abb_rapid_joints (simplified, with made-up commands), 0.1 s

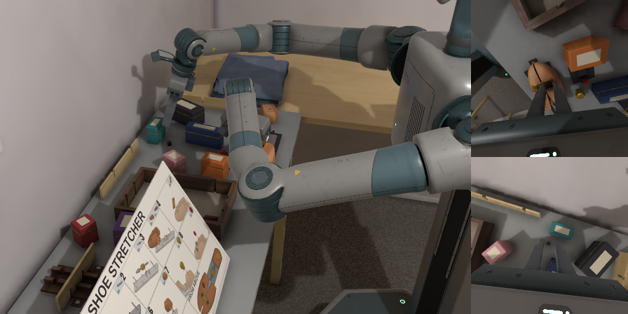R joints 73 48 -68 90 -114 87 44, 729 -364 94, 29 -3 -96, -11 -99 0, 28. L joints 70 -2 -77 90 80 -86 149, 477 -217 56, -17 -29 -94, 86 -50 0, 19. Torso joints 677. Base. Camera 587 1065 905, -4 -83 -55, -100 4 2
T_ROB_R: MoveAbsJ [73.4,48.1,-67.8,90.2,-113.5,87.2,44.4], v10, fine, tool0;
T_ROB_R: g_MoveTo 28.2;
T_ROB_L: MoveAbsJ [70.3,-2.4,-76.8,90.3,80.2,-86.3,148.5], v10, fine, tool0;
T_ROB_L: g_MoveTo 19.1;
Set_torso [676.6];
Set_base [0.0,0.0,0.0];

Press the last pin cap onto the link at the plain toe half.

T_ROB_R: MoveAbsJ [72.4,48.1,-68.0,90.0,-114.1,86.1,44.4], v40, fine, tool0;
T_ROB_L: MoveAbsJ [71.0,-2.5,-76.3,90.4,80.8,-86.8,148.9], v30, fine, tool0;
Set_base [-0.1,0.1,0.0];
